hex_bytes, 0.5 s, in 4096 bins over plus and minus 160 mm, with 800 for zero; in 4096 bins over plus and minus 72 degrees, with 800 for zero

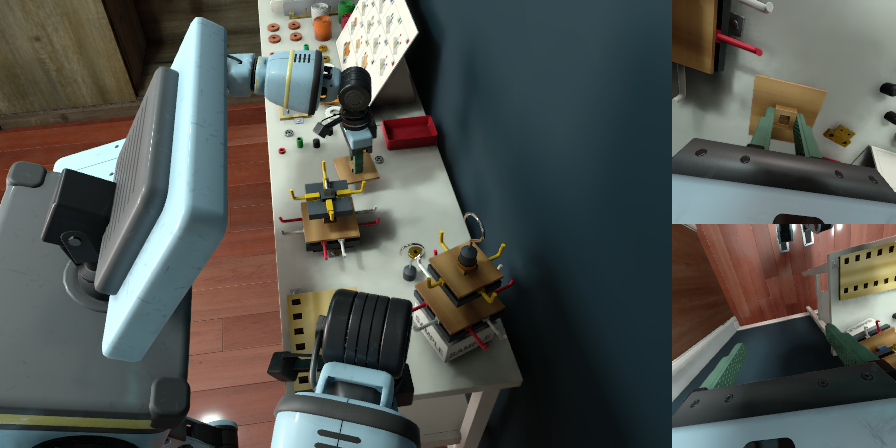R 13 655 266, 0 100 0, -13 0 99, 110. L 15 923 1005, 0 100 0, -24 0 97, 27. Base. Camera 1837, -3 75 66, 100 3 0

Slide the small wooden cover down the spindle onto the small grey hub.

8008008008008008000008AF4F23188027FA848FED800800800
